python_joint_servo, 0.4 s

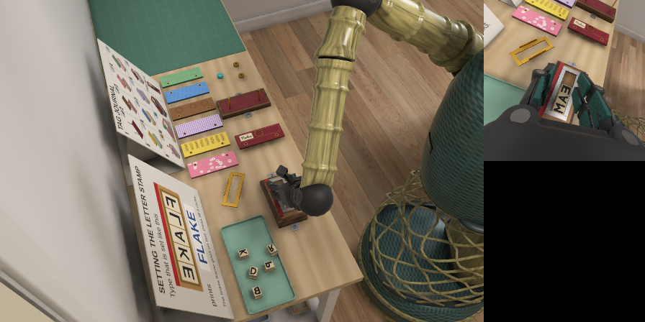R joints 130 -12 56 101 107 86 152, 622 153 104, 37 -58 -72, -85 -53 0, 42. Torso joints 509. Camera 600 847 1203, 11 -57 -81, -99 -10 -6
arm.servo_j([2.271, -0.204, 0.972, 1.767, 1.870, 1.510, 2.652])
arm.gripper.move(0.042)
torso.move(0.509)

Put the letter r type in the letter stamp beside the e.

arm.servo_j([2.297, -0.196, 1.018, 1.863, 1.574, 1.317, 2.387])
